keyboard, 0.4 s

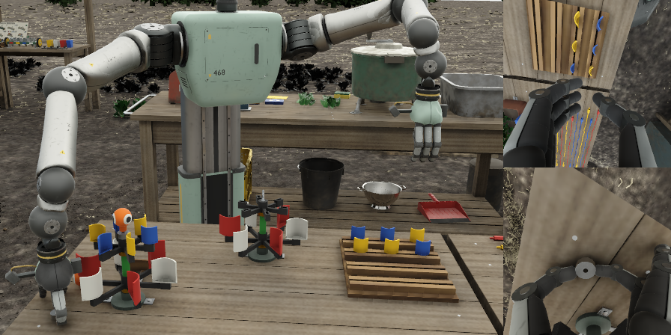R -426 705 1064, -1 100 1, -44 -1 90, 22, tips 0 -23 128, 23 98 133, 0 17 130, -23 97 134. L 449 416 1386, 0 100 0, 0 0 100, 17, tips 0 18 145, 23 -16 147, 0 -17 147, -23 -16 146. Base. Camera 1550, 0 31 95, 100 -1 0

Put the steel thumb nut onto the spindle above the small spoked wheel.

R> d7 r87 w4 q3 x15 thumb 0 -1 0 index 0 -6 5 middle 0 2 1 ring 0 -6 4
